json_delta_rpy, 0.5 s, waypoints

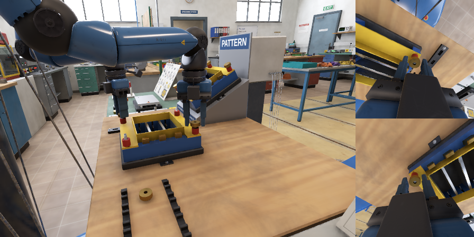R 509 10 107, 1 0 -100, -97 25 -1, 37. L 267 151 108, 0 0 -100, -48 88 0, 37. Base. Camera 410 -526 313, 8 94 -34, 99 -10 -4

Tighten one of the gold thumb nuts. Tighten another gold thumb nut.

{"right": {"position": {"x": -0.1, "y": -0.6, "z": 0.1}, "rotation": {"roll": -0.2, "pitch": 0.2, "yaw": 67.6}}, "left": {"position": {"x": 0.1, "y": 0.1, "z": -0.3}, "rotation": {"roll": -0.2, "pitch": 0.3, "yaw": 67.4}}}
